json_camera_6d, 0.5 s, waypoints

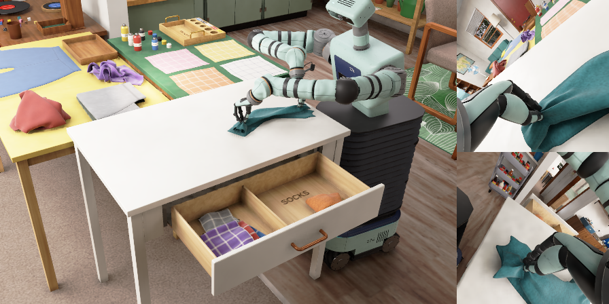R 302 -199 2072, -2 83 55, 12 55 -83, 0, tips 11 33 105, 19 39 105, 3 42 105. L 55 -128 1954, -2 83 55, 89 27 -38, 0, tips 12 -30 105, 17 -42 105, 4 -41 105. Base. Camera 1853, 2 -84 -55
{"right": {"position": [0.302, -0.199, 2.072], "rotation": [0.993, -0.051, 0.109, 0.119, 0.552, -0.825], "gripper": 0.000, "thumb": [0.011, 0.033, 0.105], "index": [0.019, 0.039, 0.105], "middle": [0.003, 0.042, 0.105]}, "left": {"position": [0.055, -0.128, 1.954], "rotation": [0.461, -0.481, 0.746, 0.887, 0.269, -0.375], "gripper": 0.000, "thumb": [0.012, -0.030, 0.105], "index": [0.017, -0.042, 0.105], "middle": [0.004, -0.041, 0.105]}, "base": [0.000, 0.000, 0.000]}

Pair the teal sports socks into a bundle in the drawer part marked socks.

{"right": {"position": [0.306, -0.181, 2.075], "rotation": [0.993, -0.050, 0.109, 0.118, 0.549, -0.827], "gripper": 0.000, "thumb": [0.015, 0.057, 0.095], "index": [0.016, 0.026, 0.098], "middle": [0.004, 0.035, 0.101]}, "left": {"position": [0.059, -0.110, 1.958], "rotation": [0.461, -0.481, 0.745, 0.887, 0.267, -0.376], "gripper": 0.000, "thumb": [0.015, -0.054, 0.095], "index": [0.016, -0.027, 0.099], "middle": [0.004, -0.034, 0.102]}, "base": [0.000, 0.000, 0.000]}
